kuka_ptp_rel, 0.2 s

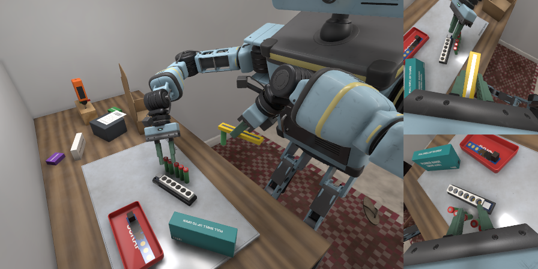R joints 95 62 -80 105 -82 53 -17, 519 -233 98, 22 55 -80, 81 -56 -16, 31. L joints 121 22 -85 127 -101 63 36, 360 -68 241, 17 -55 -82, -96 -28 -1, 24. Torso joints 424. Base. Camera 736 298 591, -46 -68 -57, -81 58 -3

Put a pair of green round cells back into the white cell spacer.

R: PTP_REL {A1 -8.47, A2 -1.40, A3 10.17, A4 -6.92, A5 11.14, A6 6.58, A7 -24.14}
L: PTP_REL {A1 -0.14, A2 0.01, A3 -0.10, A4 -0.05, A5 -0.08, A6 -0.08, A7 -0.07}
L: GRIP(14.5)
